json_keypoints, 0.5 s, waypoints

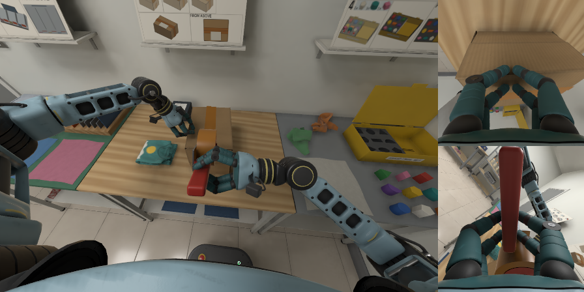R 296 69 332, -5 100 -2, 55 4 83, 15, tips 19 -16 130, 19 15 131, -19 14 130, -19 -18 131. L 540 176 203, 17 -38 -91, 98 14 13, 4, tips 18 10 131, 19 -10 131, -19 -10 131, -19 10 131. Base. Head 6 52. Camera 126 8 641, 62 6 -78, 10 -99 0
{"right": {"points": [302.2, -51.2, 333.9, 286.3, 67.8, 317.2, 305.7, 69.3, 346.3], "thumb": [19.3, -16.5, 130.3], "index": [18.6, 14.8, 130.7], "middle": [-18.6, 13.5, 129.6], "ring": [-18.6, -17.7, 131.0]}, "left": {"points": [518.8, 222.1, 311.7, 551.1, 178.1, 204.2, 528.0, 174.8, 201.1], "thumb": [18.4, 10.0, 130.9], "index": [18.6, -9.8, 131.1], "middle": [-18.6, -10.2, 130.9], "ring": [-18.6, 9.9, 131.1]}, "base": [0.0, 0.0, 0.000], "head": [0.100, 0.900]}

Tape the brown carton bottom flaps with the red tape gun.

{"right": {"points": [305.9, -50.6, 324.6, 294.4, 68.8, 314.1, 305.0, 69.6, 331.1], "thumb": [19.2, 7.9, 118.6], "index": [17.6, -21.1, 106.8], "middle": [-19.6, -22.5, 105.5], "ring": [-19.6, 21.3, 106.0]}, "left": {"points": [520.1, 220.2, 308.3, 552.1, 178.5, 199.8, 528.6, 175.2, 196.7], "thumb": [18.3, 10.1, 130.9], "index": [18.6, -10.1, 131.2], "middle": [-18.6, -13.9, 132.8], "ring": [-18.6, 10.0, 131.5]}, "base": [0.0, 0.0, -0.001]}
